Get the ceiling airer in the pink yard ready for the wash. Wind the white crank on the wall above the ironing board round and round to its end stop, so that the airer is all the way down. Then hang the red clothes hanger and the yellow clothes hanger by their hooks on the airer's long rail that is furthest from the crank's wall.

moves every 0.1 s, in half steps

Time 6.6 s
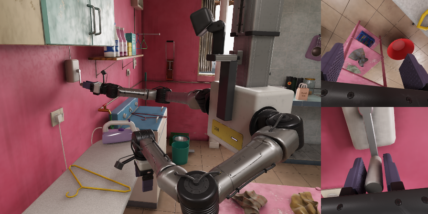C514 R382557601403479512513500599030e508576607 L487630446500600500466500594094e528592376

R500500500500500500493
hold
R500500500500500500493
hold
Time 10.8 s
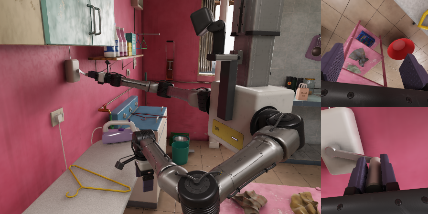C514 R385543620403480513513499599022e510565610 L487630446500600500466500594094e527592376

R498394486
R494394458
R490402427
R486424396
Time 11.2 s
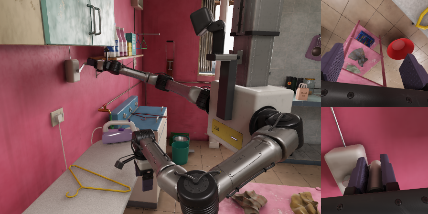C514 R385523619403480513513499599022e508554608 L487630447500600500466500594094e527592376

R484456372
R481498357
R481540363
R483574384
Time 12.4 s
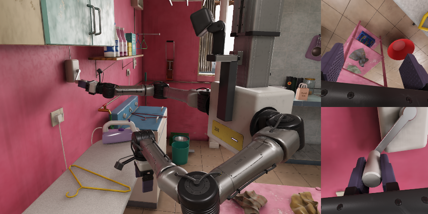C514 R381555588403478512513498599022e504567605 L487630445500600500465500594094e528592376

R517508633
R516472631
R511462591
R504476541
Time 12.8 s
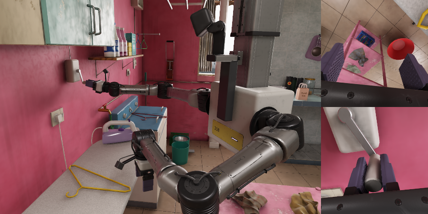C514 R384555611403479512513499599022e510568610 L487630447500600500466500594094e527592376

hold
hold
R501492508
R502478524
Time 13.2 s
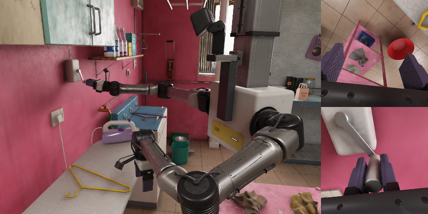C514 R384555611403479513513499599022e510568610 L487630446500600500466500594094e527592376

R504458544
R506428558
R506408552
R503396530
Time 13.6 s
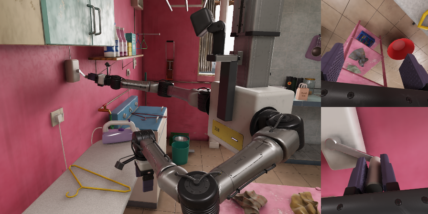C514 R385546619403480513513500599022e511564610 L487630446500600500466500594094e527592376

R500392507
R495394476
R493394447
R487410415
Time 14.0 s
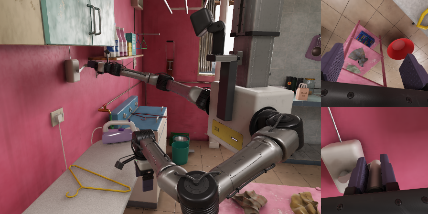C514 R385524620403480513513499599022e509553608 L487630447500600500466500594094e527592376

R483430384
R482474365
R480514351
R481558370
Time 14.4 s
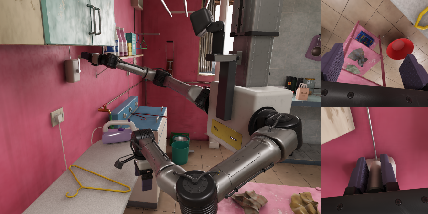C514 R382513597403479513513499599021e504548603 L486630447500600500466500594094e528592376

R484584395
R489602426e485532493
R491616453e494536501
R495626484e498542506
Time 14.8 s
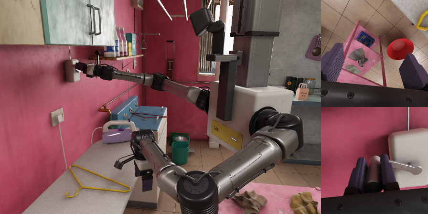C514 R380529581403478512513500599022e501554602 L487630447500600500465500594094e528592376

R501630516e507542513
R504618551
R508598582
R512572613
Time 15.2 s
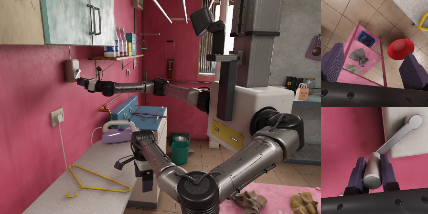C514 R381552585403478512513498599022e503562605 L487630445500600500465500594094e528592376

R515534632
R516490641
R515450635
R513422608
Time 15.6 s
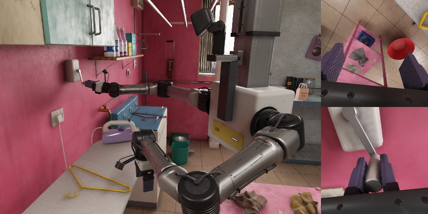C514 R384556607403479512513499599021e510565610 L488630446500600500466500594094e527592376

R511406578
R506398548
R501392521
R496390492
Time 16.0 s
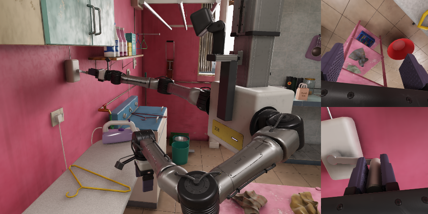C514 R386536622403480513513499599022e511559610 L487630447500600500466500594094e527592376

R493390460
R490402427
R484424395
R483456371
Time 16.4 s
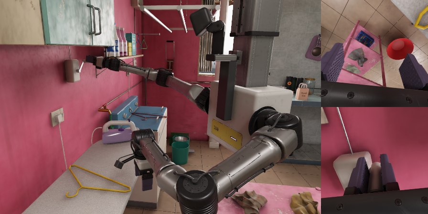C514 R385518616403479513513499599022e509546607 L487630448500600500466500594094e527592376

R481504357
R481544360
R483580387
R486598416e478526489
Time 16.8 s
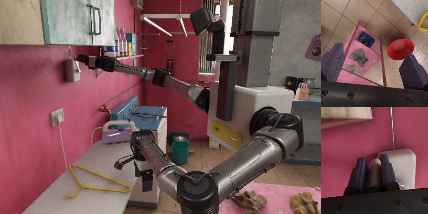C514 R381517588403478513513499599022e503547602 L487630446500600500465500594094e528592376

R489614442e484534495
R493624470e495542504
R497628500e504542511
R501616531
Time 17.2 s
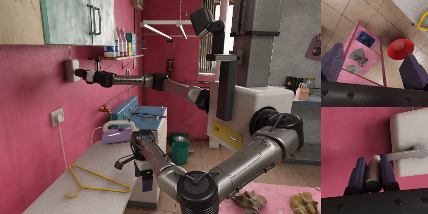C514 R380539580403478513513499599022e502553602 L487630446500600500465500594094e528592376

R505600556
R507578573
R509554584
R509530584
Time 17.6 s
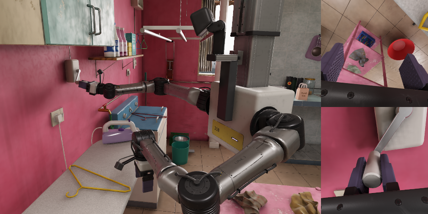C514 R381554587403478512513498599022e504560605 L487630445500600500465500594094e528592376

R508512582
R507494570
R504486554
R504486538
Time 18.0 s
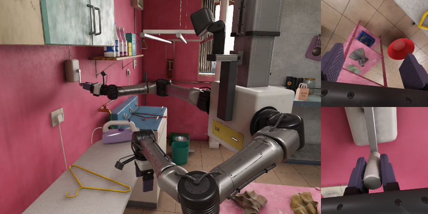C514 R383558601403479512513498599022e508562608 L487630446500600500466500594094e527592376

hold
hold
hold
hold
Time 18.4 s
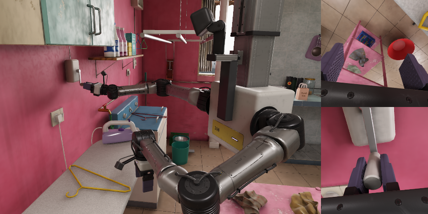C514 R383558601403479512513499599022e508562608 L487630446500600500466500594094e528592376

R501486516497500500516 L498500506500500500460
R500486510 L498500506500500500460
L498500506500500500460
R504486511 L495496506
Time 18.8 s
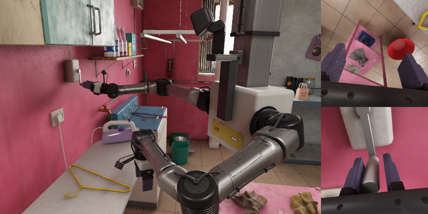C514 R383556602403479513513499599035e508562609 L487630447500600500466500594084e527592376

R526500499 L487480513500508500460
R554506488498500499500 L480460520500516500460
R587514488495502494500 L469432534500526500467
R608524494490506487500 L458412546500532500500
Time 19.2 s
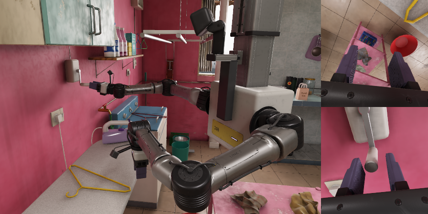C514 R396558601403482515515502599038e517564615 L482619452500600500479500598048e523587381

R618536504486510479500 L450406552502536501500e456412557
R617546511481512473500e598532542 L449412554500538500500e463408562
R617548519475516466500e597534531 L445422556500542500500e465428572
R618546520473518462500e592532525 L441434564502544501500e471448584
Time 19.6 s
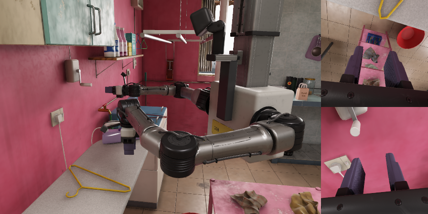C514 R421567603403506525526513596038e538570623 L471602463501600500508500600038e515571394

R620530521472518458500 L438448568502546501500
R621514517470518457500 L434462570500548500500
R623492513470520457500 L437472566499546502500
R623478511470520457500e554510506 L445480559500540503500
